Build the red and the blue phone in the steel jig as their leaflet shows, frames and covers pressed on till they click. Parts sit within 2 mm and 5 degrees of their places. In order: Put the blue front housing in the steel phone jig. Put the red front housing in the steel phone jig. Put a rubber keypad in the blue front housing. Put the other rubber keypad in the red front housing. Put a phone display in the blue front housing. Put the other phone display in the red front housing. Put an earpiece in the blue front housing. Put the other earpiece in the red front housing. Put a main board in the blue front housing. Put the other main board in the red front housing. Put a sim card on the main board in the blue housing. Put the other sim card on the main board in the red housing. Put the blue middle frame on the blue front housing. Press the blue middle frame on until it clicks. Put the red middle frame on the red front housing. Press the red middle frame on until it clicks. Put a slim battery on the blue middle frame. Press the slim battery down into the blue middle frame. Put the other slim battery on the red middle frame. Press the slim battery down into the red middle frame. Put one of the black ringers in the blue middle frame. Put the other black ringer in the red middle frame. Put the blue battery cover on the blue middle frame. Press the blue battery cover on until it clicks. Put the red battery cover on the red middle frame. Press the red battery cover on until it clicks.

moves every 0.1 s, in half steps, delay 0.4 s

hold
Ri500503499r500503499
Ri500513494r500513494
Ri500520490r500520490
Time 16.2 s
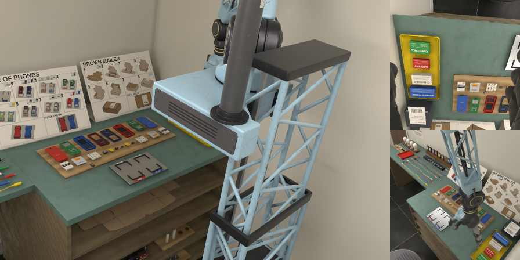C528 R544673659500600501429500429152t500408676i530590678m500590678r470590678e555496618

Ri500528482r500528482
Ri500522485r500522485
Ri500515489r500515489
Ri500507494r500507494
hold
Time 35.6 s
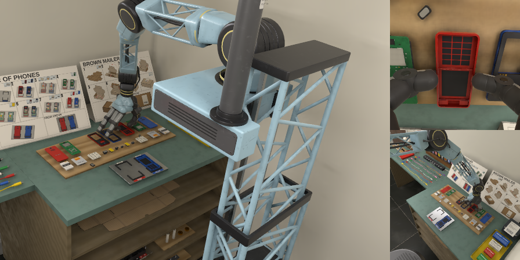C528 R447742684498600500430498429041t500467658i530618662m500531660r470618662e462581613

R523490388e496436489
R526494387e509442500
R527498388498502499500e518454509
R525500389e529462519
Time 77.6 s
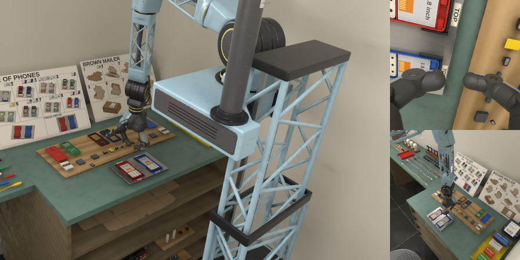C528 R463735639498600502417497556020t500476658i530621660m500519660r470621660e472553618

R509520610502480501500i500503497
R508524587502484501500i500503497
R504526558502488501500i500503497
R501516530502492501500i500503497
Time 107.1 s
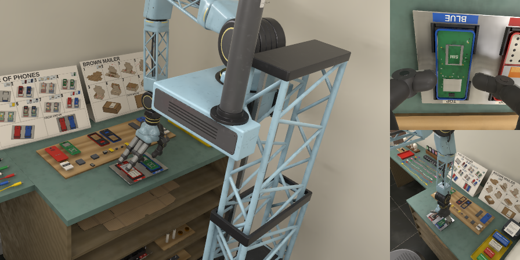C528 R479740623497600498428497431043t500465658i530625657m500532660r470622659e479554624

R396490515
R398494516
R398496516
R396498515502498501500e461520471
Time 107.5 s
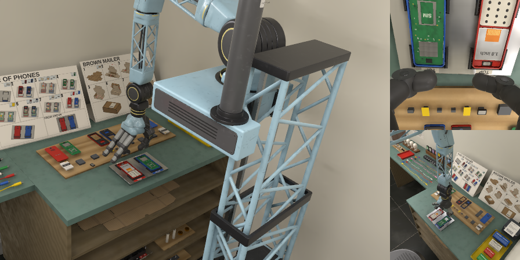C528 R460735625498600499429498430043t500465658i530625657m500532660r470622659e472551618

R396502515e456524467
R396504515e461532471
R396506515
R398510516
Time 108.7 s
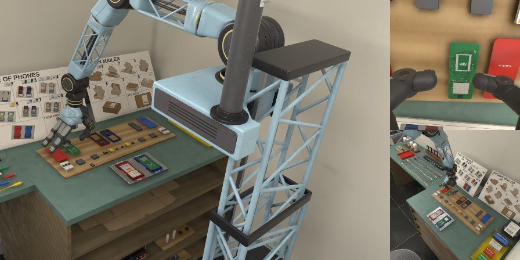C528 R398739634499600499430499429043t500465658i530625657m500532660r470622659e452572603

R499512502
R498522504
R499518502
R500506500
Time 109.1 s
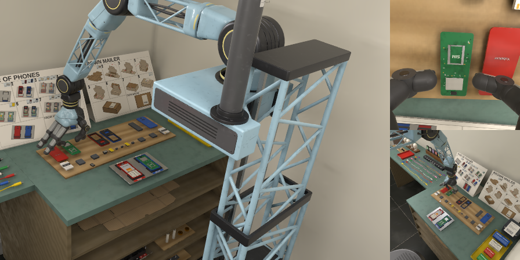C528 R396740634498600500430498429043t500465658i530625657m500532660r470622659e452573603

R500504500
R500510500
R500514500
R498514499
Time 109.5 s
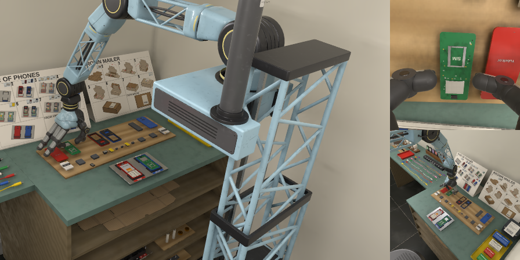C528 R396743635498600500430498429043t500465658i530625657m500532660r470622659e452577603

R501512498
R500508500
hold
hold
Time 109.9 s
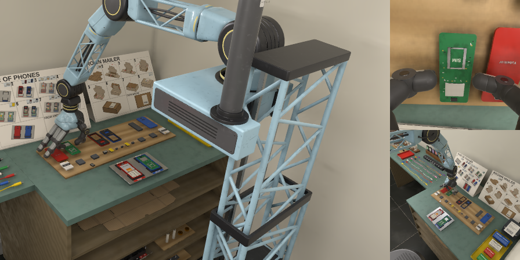C528 R396745635498600500430498429043t500465658i530625657m500532660r470622659e452579603

hold
Rt500505500m500496500r500503498
Rt500502500m500498500r500502498
Rt500502500i500498502r500500499
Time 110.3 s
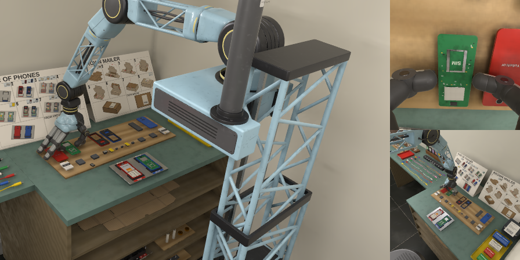C528 R396746635498600500430498429043t500465658i530625657m500532660r470622659e452581603

Rt500502500i500499500m500498500r500501499
Rt500501500r500501500
Ri500499501r500498502
Rt500502500i500504497m500498500r500500499
Rt500501500i500504497r500499501
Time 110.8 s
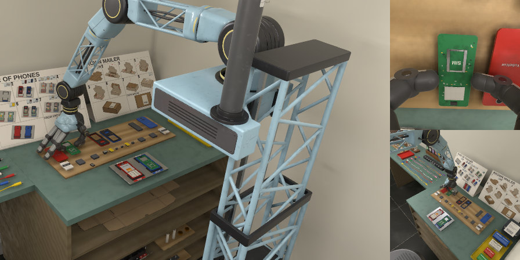C528 R396746635498600500430498429038t500468658i530624658m500530660r470623658e452580603

Ri500501499r500502498
Rr500502498
Rt500501499i500499501
Ri500498502r500497502
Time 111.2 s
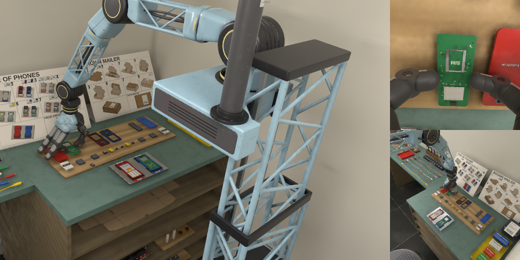C528 R396746635498600500430498429035t500469658i530622659m500528660r470620661e452580603

Rr500496503
R501494498i500499501m500498500
R501480498
R511468496
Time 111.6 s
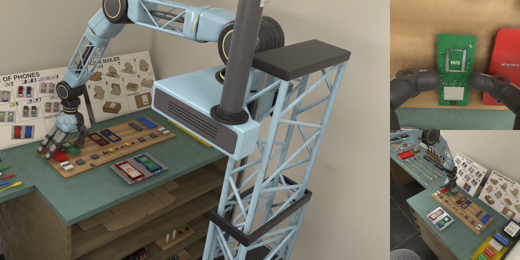C528 R396746635498600500430498429034t500470658i530622660m500528660r470621660e452580603

R528464489t500501500
R554468478500502500500
R574472468
R589476462
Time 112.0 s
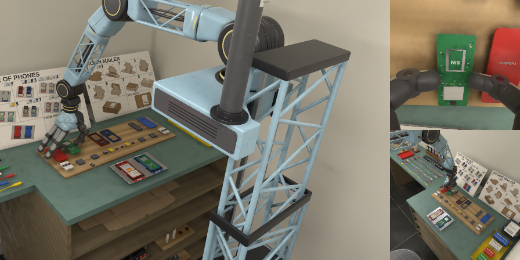C528 R396743634498600500430498429034t500470657i530620661m500527660r470618662e452576603

R594482460498502499500
R597490459i500501499r500501500
R597494459r500501499
R595496459
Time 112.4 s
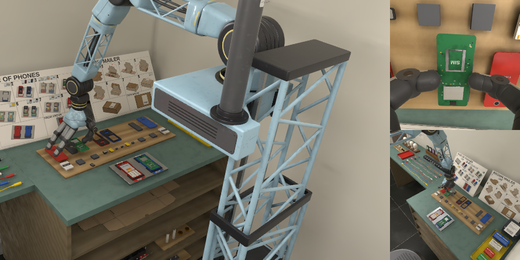C528 R410737628497600500429498429033t500470658i530620661m500527660r470618662e454562604

R594498460501502498500r500502498
R596504461
R594506460
R595512458
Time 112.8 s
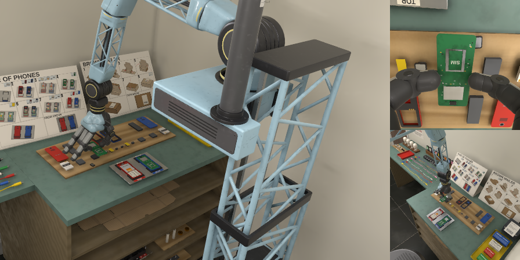C528 R430735620497600500429498430033t500470658i530619662m500527660r470617664e457554606

R594518460499502497500
R582522466
R562524475
R537520485
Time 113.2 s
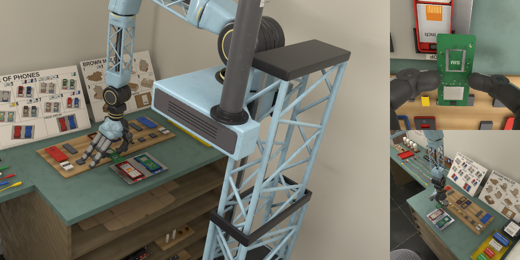C528 R450736612497600500428498431033t500470658i530619662m500527660r470618663e458552606

hold
R503502499
hold
hold
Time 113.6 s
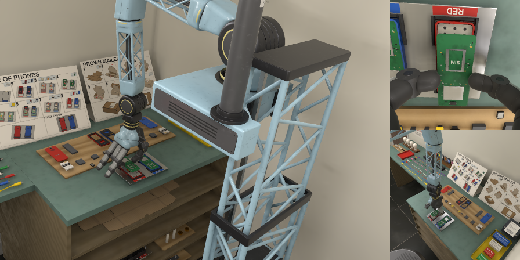C528 R463741606498600500427499431033t500470658i530619662m500527660r470618662e458556608

R498508499499500502500
R496518498497500501500
R498518499497500501500
R498510499
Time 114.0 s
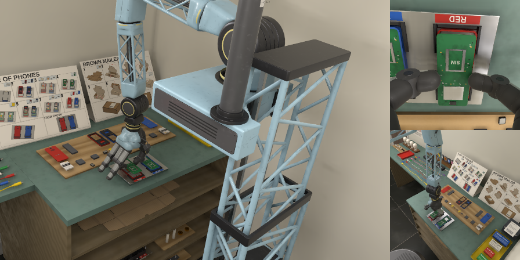C528 R464741606499600500427499431033t500470658i530619662m500527660r470618662e458557608

R501504498
R501502498
R500502500
hold
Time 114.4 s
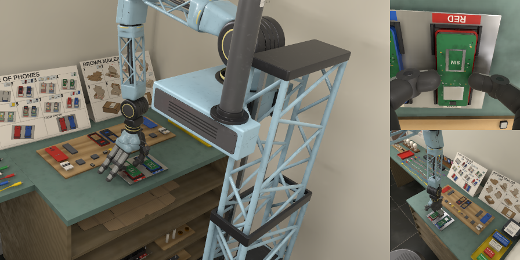C528 R463744606498600499427498431033t500470658i530619662m500527660r470619662e460560610

hold
hold
Ri500504496m500500499r500505496
Rt500498500i500505496m500502500
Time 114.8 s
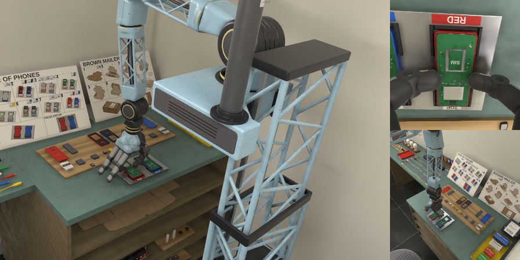C528 R463745606498600499427498431033t500470658i530619662m500527660r470619662e460560610

Rt500496500m500505500
Rm500505500r500504496
Rt500497500i500505496
Rr500503497
Ri500502498r500505496
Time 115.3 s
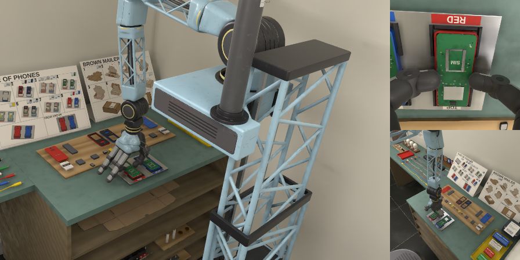C528 R463745606498600499427498431036t500469658i530621661m500528660r470622660e460560610

hold
Rr500503497
hold
hold
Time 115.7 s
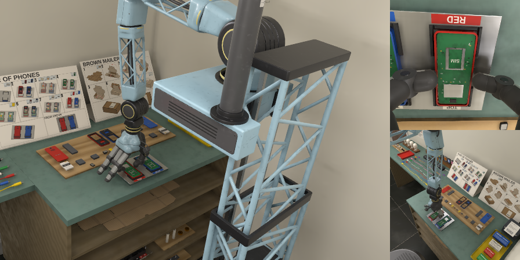C528 R463745606498600499427498431042t500466658i530624657m500532660r470622660e460560610

R500488500t500505500m500497500
R499476502t500508500m500493500
R496464516498498499500t500511500m500490500
R494460535496498496500t500500501m500499500
R487462565494498495500t500505497i500497503m500490495r500497503
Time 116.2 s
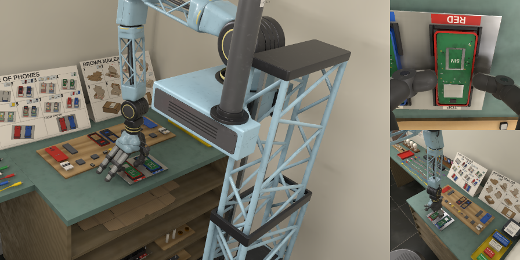C528 R463745606498600499427498431043t500466658i530624657m500532660r470625657e460559609

R485468587492500494500t500497500i500500499m500499500r500501500
R483478599490498493500t500502500m500496501e573490555
R482486601490498493500t500502501i500501499m500498502r500501499e568510552
R479496599490498493500t500504501e558524545
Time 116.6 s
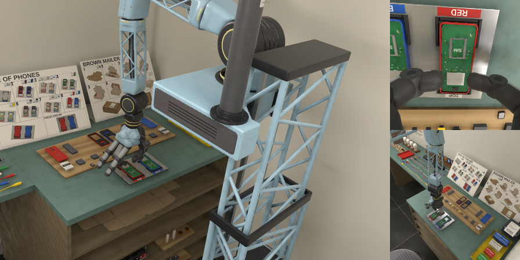C528 R462737611500600497428498430029t500473658i530624657m500525660r470625657e466552613

R481504600492498494500t500502499m500497499
R482514598492498494500t500511494i500500499m500482490r500498502
R481520596492500494500t500501500i500502498m500500501r500501499
R485528573494500495500t500502500m500499500
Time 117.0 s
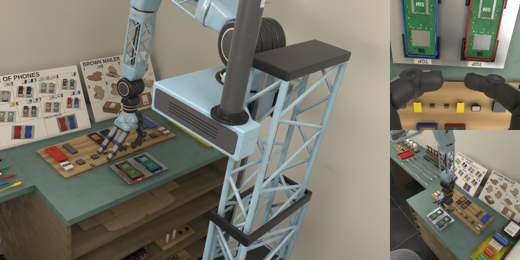C528 R459733630505599491429497430022t500475658i530621660m500520660r470624658e479552624

R493528550496500496500t500498503m500509505
R495518522i500505496r500503497
Ri500505496
hold
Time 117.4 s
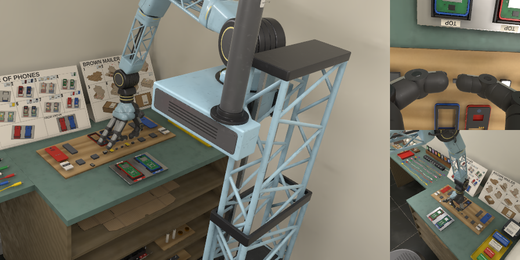C528 R455736651510598485429496429009t500480656i530620661m500512657r470623659e487565630

Ri500501499
R500504500i500501499
R500518504
R501530507
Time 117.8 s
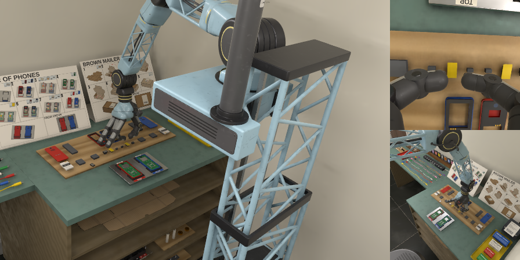C528 R454739655512598483429496429016t500479658i530624657m500519660r470623659e487569631

R503530504
R503520499
R502512496
R501508498
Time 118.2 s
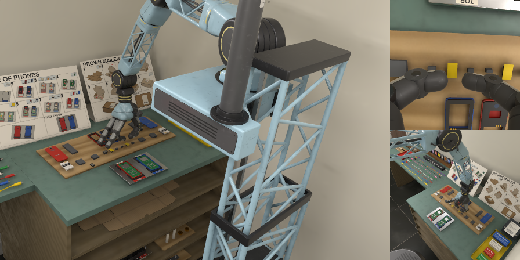C528 R454742656511598483430496429017t500479658i530623658m500519660r470622659e487573631

hold
R500500500
hold
hold
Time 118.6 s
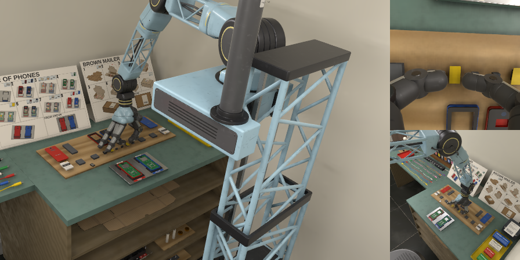C528 R455746655511598483430496429017t500479658i530623658m500519660r470622659e487576631

R500500500500498500500t500502500m500499500r500502498
Rt500505500m500495500
hold
Rt500504500m500495500
R500502500t500500499i500500499m500500499r500502498
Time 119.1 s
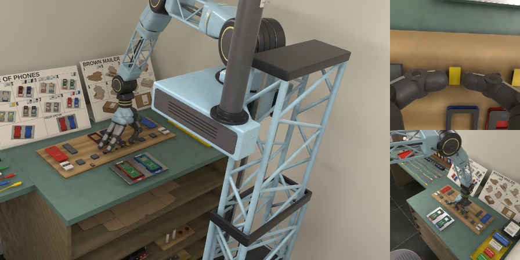C528 R455746655511598483430496429017t500479658i530623658m500519660r470622659e487576631

Rt500499500i500501499m500499500r500503497
Ri500501499r500503498
R500498500i500502498m500499500r500502498
hold
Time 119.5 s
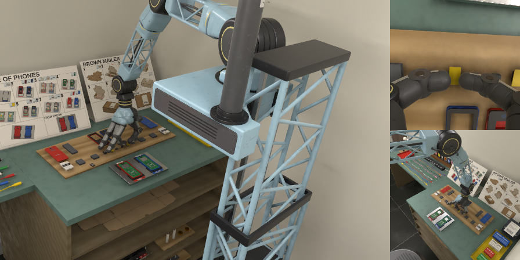C528 R455746656512598484430496429008t500483658i530623658m500514660r470621660e487576631

Rt500501500m500499500r500499501
Ri500502498r500498501
Ri500505495r500502498
Ri500505496r500501499
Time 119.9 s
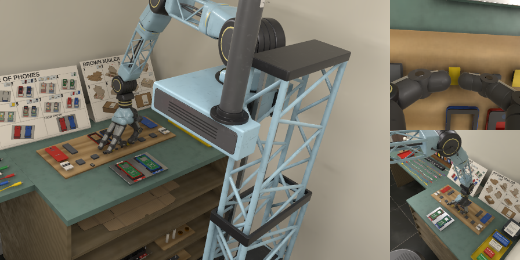C528 R455746655512598484430496429008t500482658i530621661m500514660r470622659e487576631

R500498500i500504496r500501499
R500486500i500503497r500498501
R501474498r500498502
R511464488499502502500
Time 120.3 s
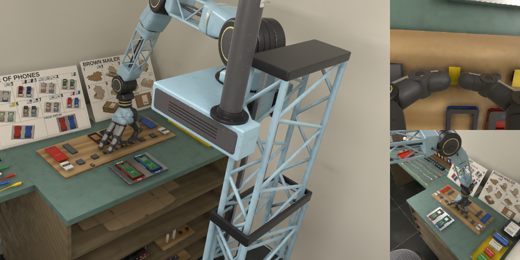C528 R455746655512598484430496429008t500483658i530619662m500514660r470622659e487576631

R523462472501502503500r500499501
R540464453
R551470434501500503500
R560480425498502504500
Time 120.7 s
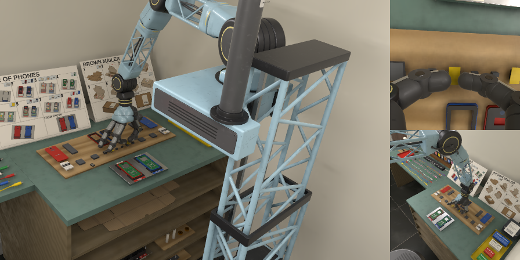C528 R455743655511598484430496429008t500483658i530618663m500514660r470621660e488571631

R563488424498502504500
R562498426499502502500
R560504425501502503500
R559512424501502503500
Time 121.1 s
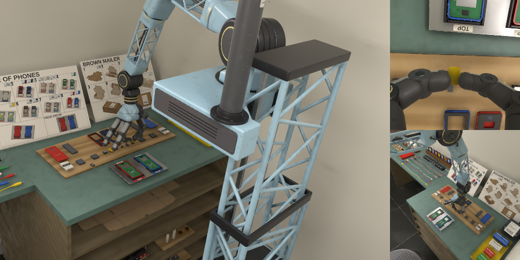C528 R463736644509598485429495429008t500483658i530618663m500514660r470620661e490558631

R559518429501502503500
R546526445
R530528463499502502500
R514518482
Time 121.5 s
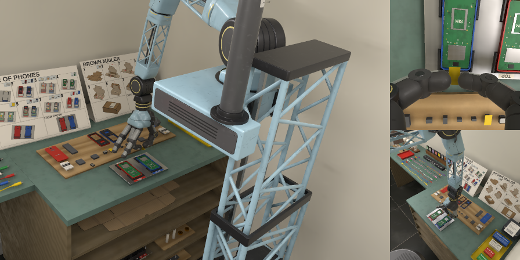C528 R476736629506599485428494430008t500483658i530618663m500514660r470620661e491554631

R505506494500500500500
hold
hold
R501510503
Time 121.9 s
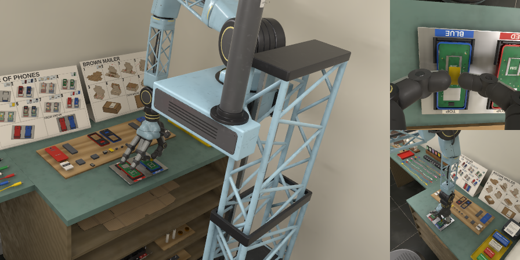C528 R485741619504599485428493431008t500483658i530617663m500514660r470620661e490557631

R501518503
R500518500
R498510499
R500504500
